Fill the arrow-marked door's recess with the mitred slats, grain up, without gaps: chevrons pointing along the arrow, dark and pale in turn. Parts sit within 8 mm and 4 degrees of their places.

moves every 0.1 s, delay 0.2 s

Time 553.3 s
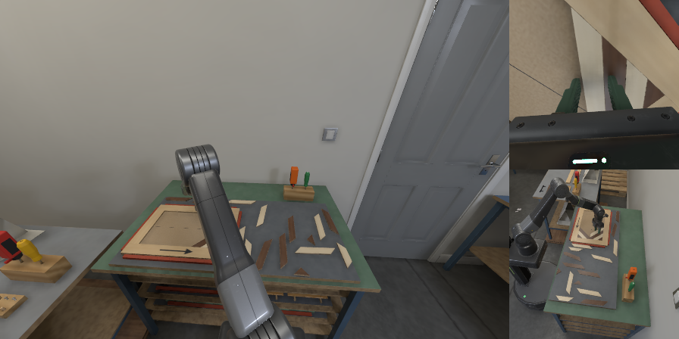C528 R439671425500600500577500564039e460553357

hold
R507493498500501500500
R516488498500502500500
R529485498500504500500
R541487497500506500500
R552490496500508500500
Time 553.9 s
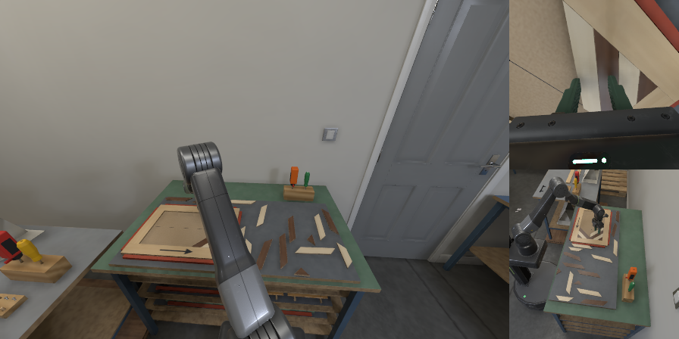C528 R448667424500600500579500561039e464550355

R559493496500510500500
R563496496500510500500
R563498496500510500500
R563499496500510500500
R563499496500510499500
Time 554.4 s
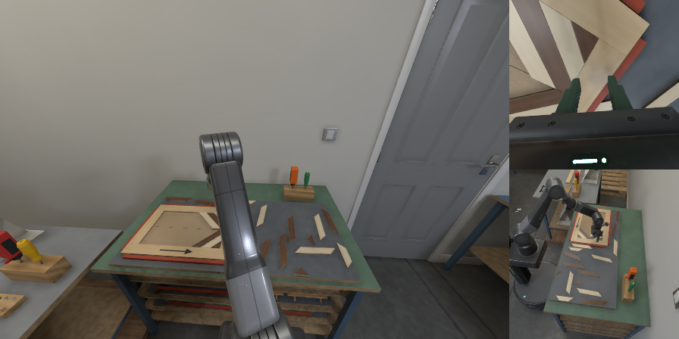C528 R479665422499600500589500546039e480543354

R564499496500510499500
R563500496500510500500
R563500496500511500500
R563499496500511499500
R563499496500510499500
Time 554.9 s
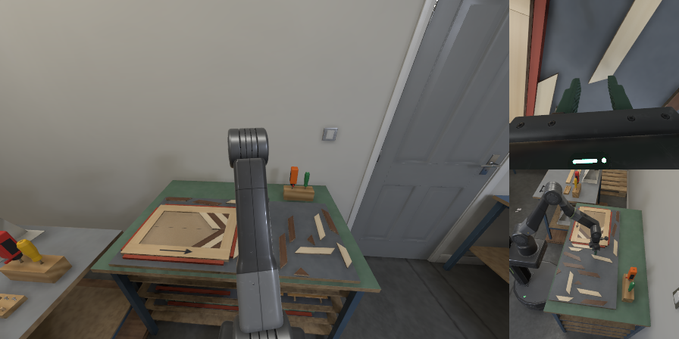C528 R510665420499600500596501529039e498541355

R562499496500510499500
R562499496500510499500
R562499495500510500500
R562500495500510500500
R562500496500510499500
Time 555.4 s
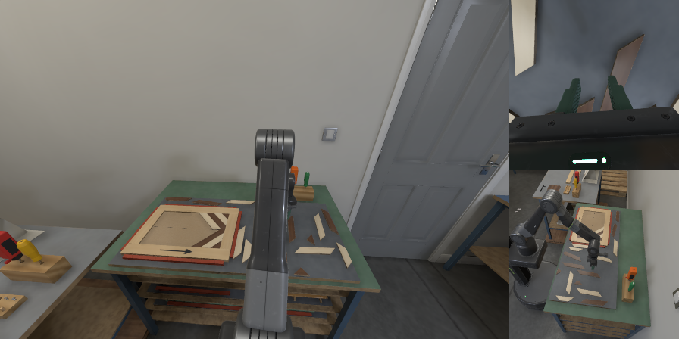C528 R544665417499600500599501511039e515543356

R562501497500510499500
R561503496500510499500
R555505496501509499500
R545505496500507500500
R531504498500505500500
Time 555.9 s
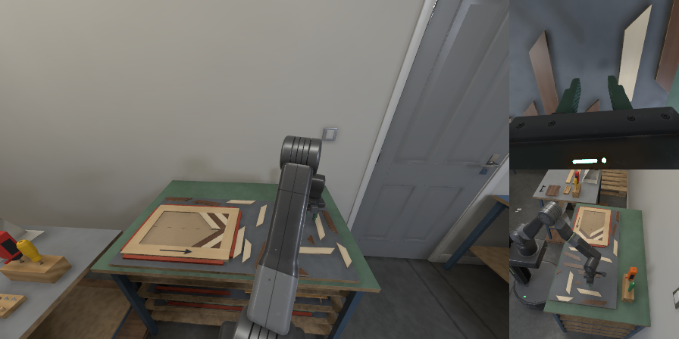C528 R578667415500600500600500491039e533549357

R519502499500503499500
R508500499500502499500
R502499499
hold
hold
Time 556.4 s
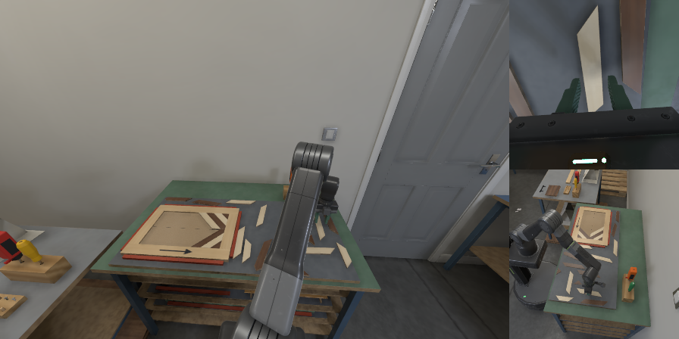C528 R586668414500600500599500487039e538552358

hold
hold
R498499499
R497499499
R497499500
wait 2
R499507499
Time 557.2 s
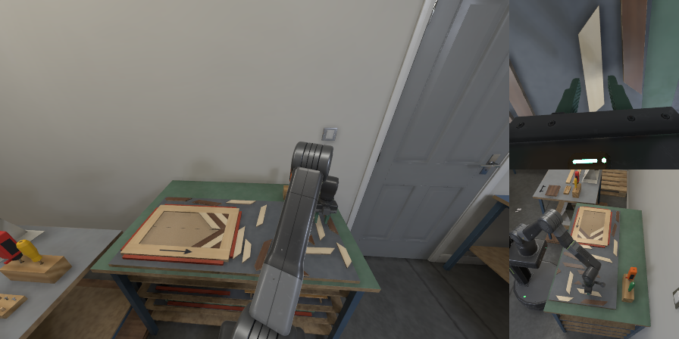C528 R585668415500600500599500487039e538552358

R499514500
R499515500
R499511499
R499507499
R499503499
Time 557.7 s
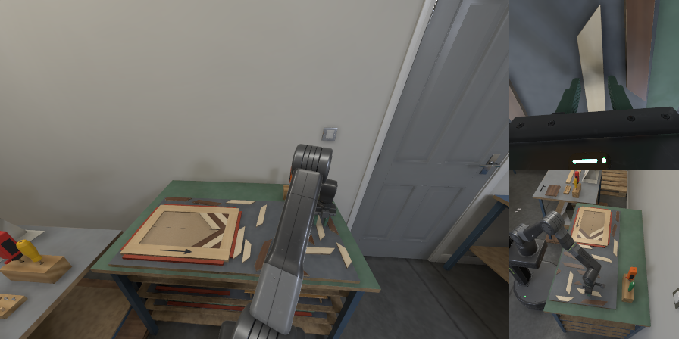C528 R585674415500600500599500487039e539555360

R499501499
hold
hold
hold
R499499499501500500461
hold
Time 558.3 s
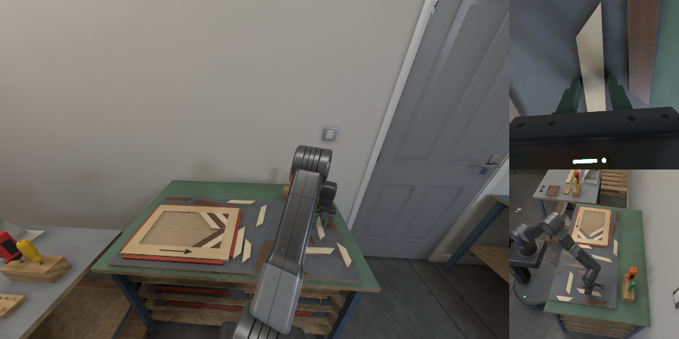C528 R585675415500600500599500487039e539556361

hold
hold
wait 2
R499494500
R499484500
R493477499
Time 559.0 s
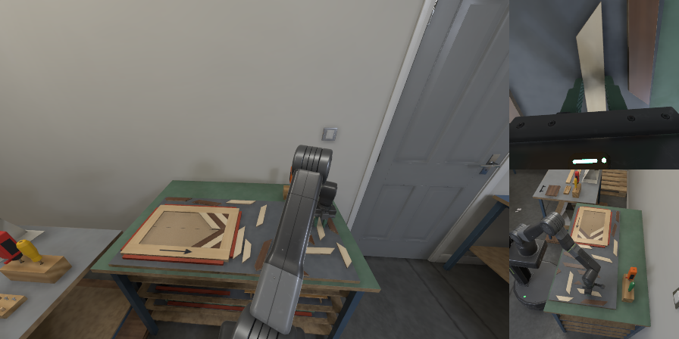C528 R585674415500600500599500487030e539555360

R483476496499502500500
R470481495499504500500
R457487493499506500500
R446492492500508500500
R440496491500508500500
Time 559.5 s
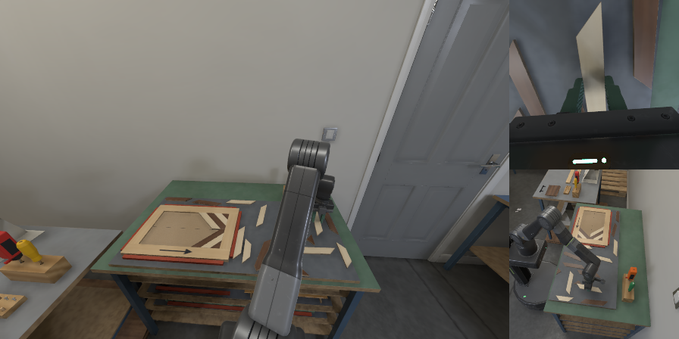C528 R573664413500600499598500481030e531547356

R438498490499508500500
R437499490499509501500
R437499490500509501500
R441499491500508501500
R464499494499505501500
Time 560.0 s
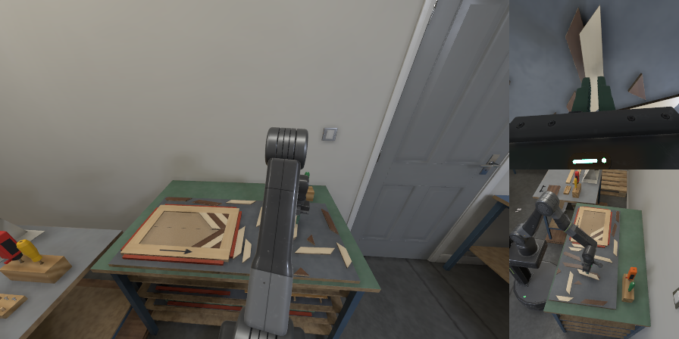C528 R544663410500600499594500467000e513538351

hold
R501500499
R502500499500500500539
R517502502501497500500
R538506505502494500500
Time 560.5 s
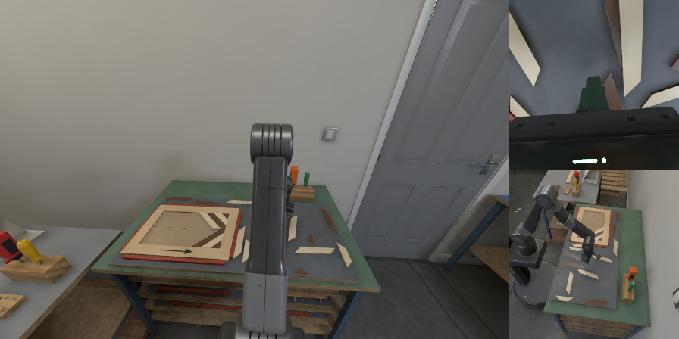C528 R531663408499600498592500462000e509537350

R545506506502494500500
R538503504501495500500
R522501502
R508500500500499499500
hold
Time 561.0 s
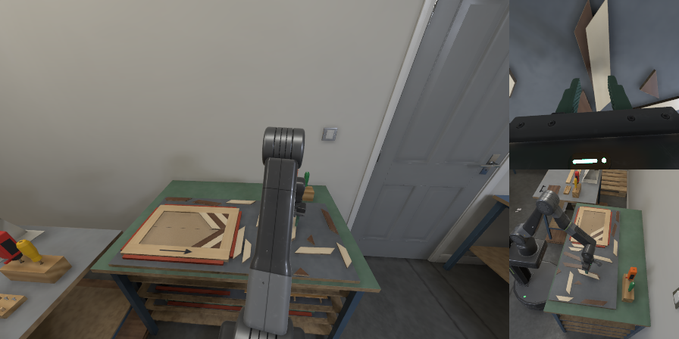C528 R549666410499600500595501470039e518541353

hold
R498507501
R498514502
R499515501500499500500
R499511499
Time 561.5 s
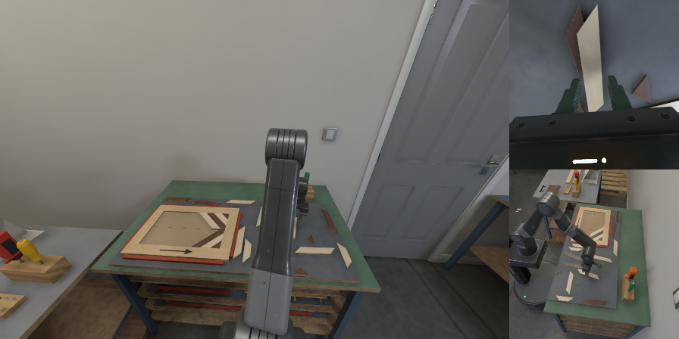C528 R550668411500600500595500470039e519543355

R499506499
R500504499
hold
R500500499
hold
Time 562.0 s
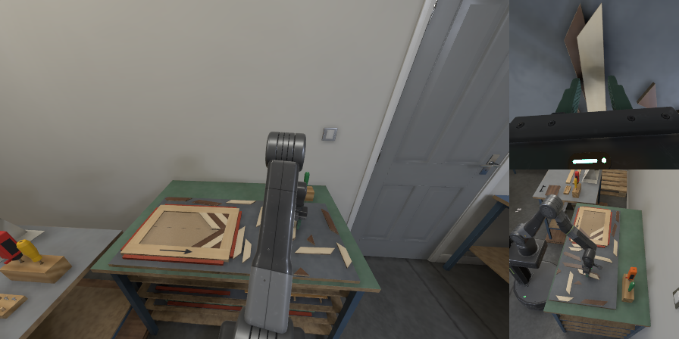C528 R550673411500600500596500471039e519545357

hold
R499499499501500500461
hold
hold
hold
hold
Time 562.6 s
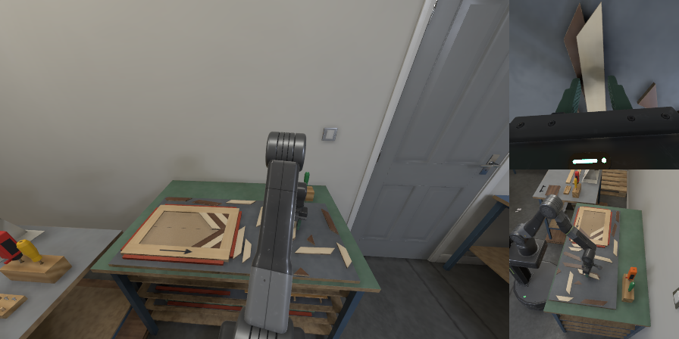C528 R549673411500600501596500471031e519544357

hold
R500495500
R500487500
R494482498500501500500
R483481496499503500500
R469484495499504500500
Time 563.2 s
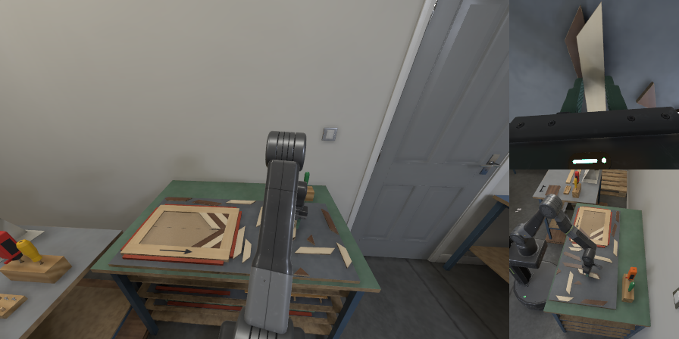C528 R549669411500600501596500471030e518542355

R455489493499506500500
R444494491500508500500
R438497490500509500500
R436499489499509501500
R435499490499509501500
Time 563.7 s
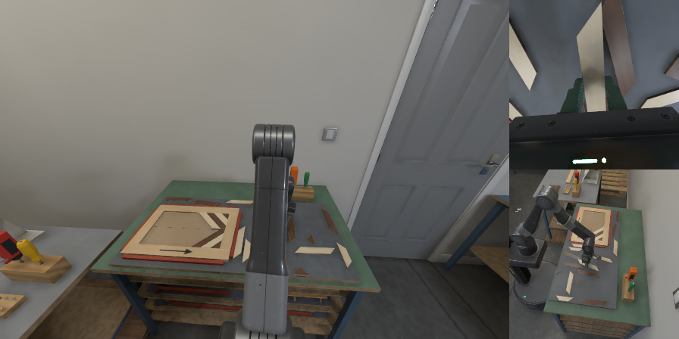C528 R524664408501600500591499459031e504536349

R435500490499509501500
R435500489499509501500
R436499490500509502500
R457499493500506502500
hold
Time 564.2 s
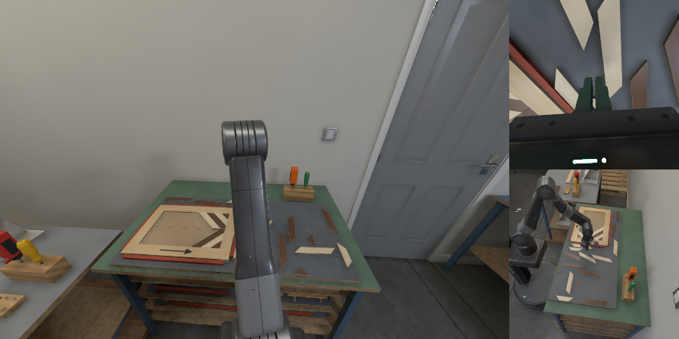C528 R493664404500600498584499445000e487534345

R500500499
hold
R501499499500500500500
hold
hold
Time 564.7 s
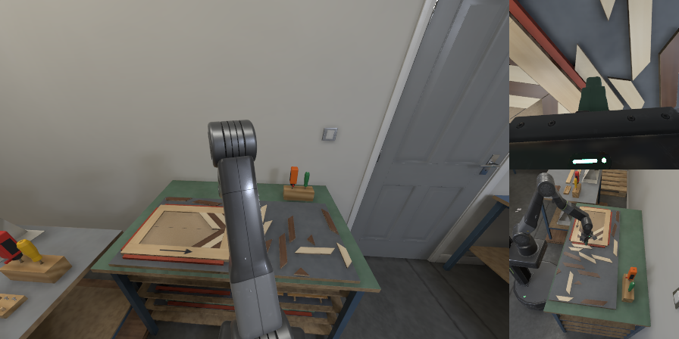C528 R485664403499600498582500442000e486534344

R514502501501498499539
R530505504502495499500
R547507507502493499500
R555507508501492500500
R545506506500493500500
R528504503500495500500
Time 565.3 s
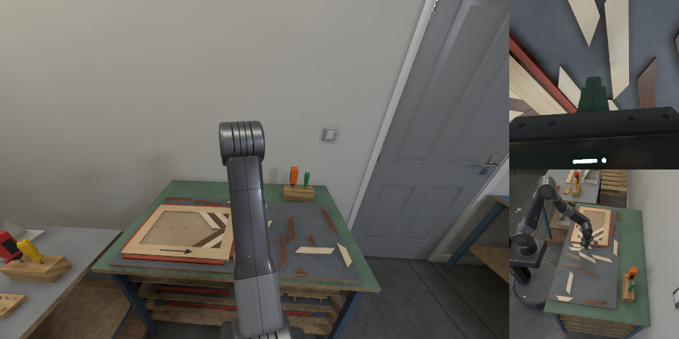C528 R503666405500600500587500450021e494535348

R512501501
R504500500
hold
hold
hold
R500499499
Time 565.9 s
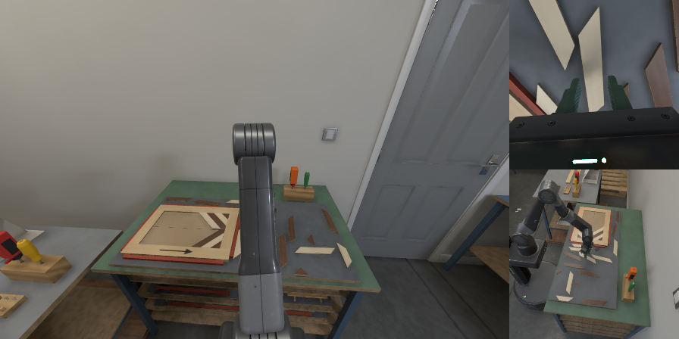C528 R510668406500600500589500454039e498537350

hold
R501499499
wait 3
R500508499
R499515499
R499516499
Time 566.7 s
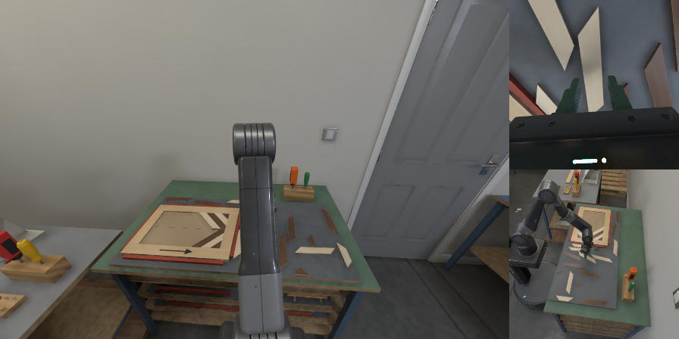C528 R511669406500600500589500454039e498537351

R500511499
R500507498
R500504499
hold
hold
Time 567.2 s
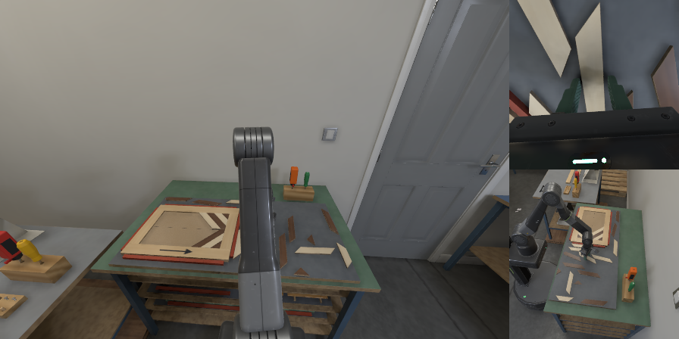C528 R510675406500600500589500454039e497540355

hold
R500500499501500499461
hold
R500499499500500500500
hold
hold
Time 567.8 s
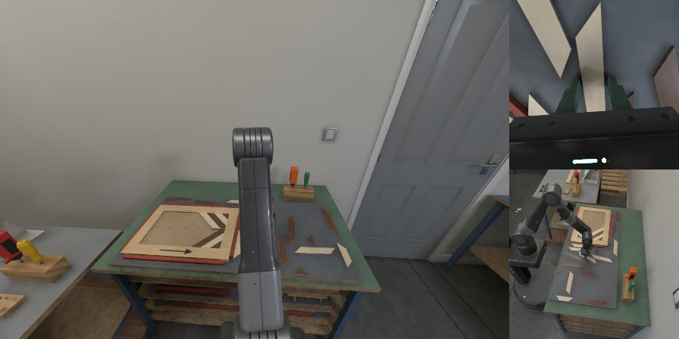C528 R510675406500600500589500454030e497540355

hold
R500494499
R500485499
R494478498500501500500
R483477496500503500500
R468481494500505500500
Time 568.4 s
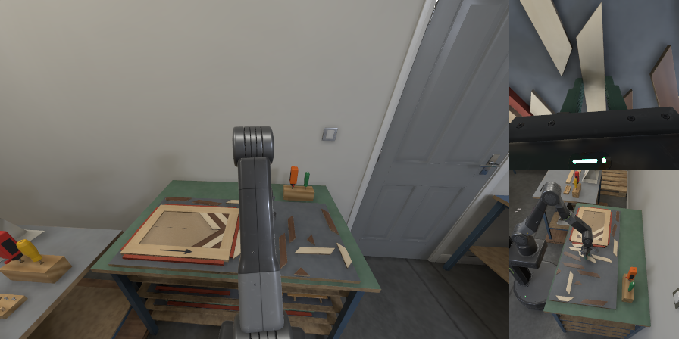C528 R510671406500600500589500454030e497537351

R454487492499507501500
R443493491499508501500
R436497490499509501500
R434499489499510501500
R433499489499510502500
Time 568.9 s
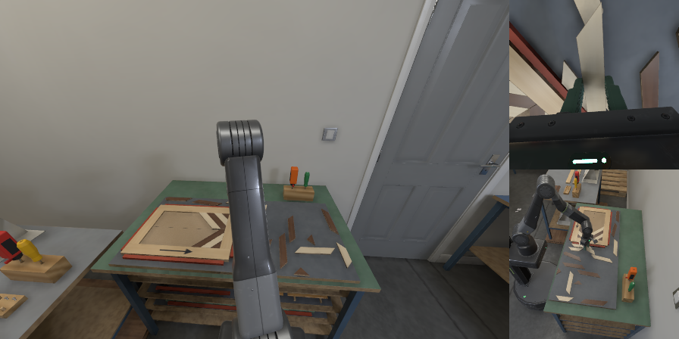C528 R488664403500600499583500444030e484534344

R433501489499510502500
R433502489499510502500
R437504490499509501500
R445505491499508501500
R458505493500506502500
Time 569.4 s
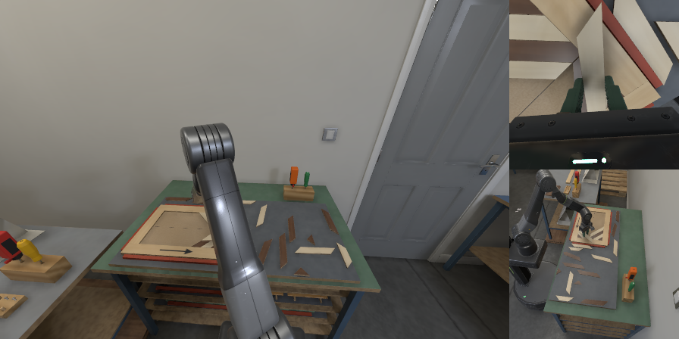C528 R452665398498600498571499429030e467537341

R473504495500504502500
R486502498500503501500
R495500499
hold
hold
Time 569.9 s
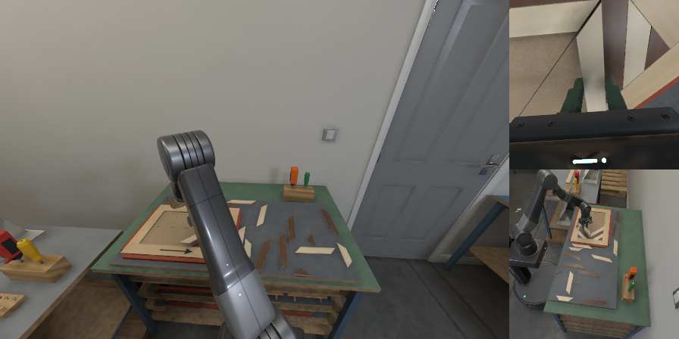C528 R435667396497600497564500423030e460540340

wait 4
R502500499
hold
hold
hold
R501502500
R501506500500499500500
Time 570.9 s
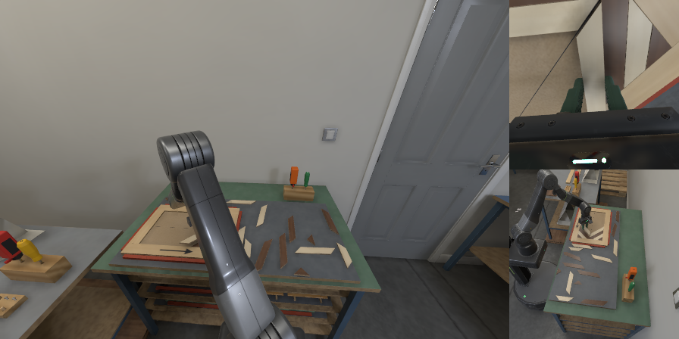C528 R435667396497600497564500423030e461540340

R501508499
R501508499
R503504500
R506501501
R506499501
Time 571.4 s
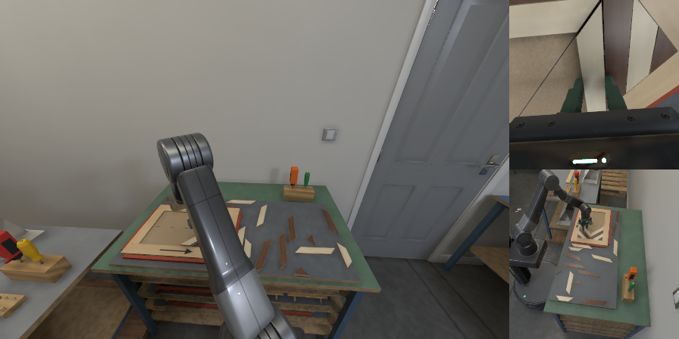C528 R436671397497600497565500424030e459542342

R504499500
R502500500501500499500
R502501499502500498500
R501501499502500497500
R501500499502500498500
